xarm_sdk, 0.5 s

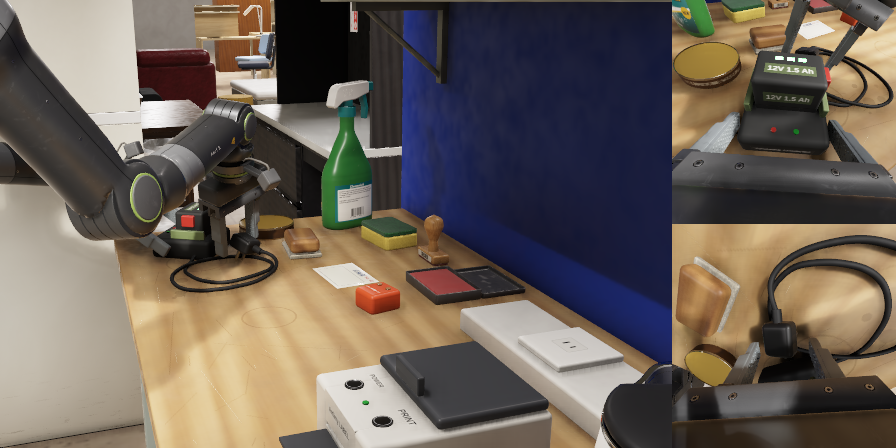R 649 -210 886, 24 14 -96, -96 21 -20, 61. L 651 -85 873, 19 -82 -55, -97 -22 0, 110. Camera -389 -915 1264, 86 43 -27, 45 -89 -1
right.set_servo_cartesian([649.0, -209.9, 886.3, -168.0, 10.4, -100.2])
right.set_gripper_position(472)
left.set_servo_cartesian([651.3, -85.5, 872.7, 180.0, -56.7, -77.0])
left.set_gripper_position(848)

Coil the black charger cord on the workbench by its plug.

right.set_servo_cartesian([648.3, -209.6, 886.4, -167.8, 10.5, -100.2])
right.set_gripper_position(630)
left.set_servo_cartesian([651.2, -85.3, 872.7, 180.0, -56.8, -77.2])
left.set_gripper_position(850)
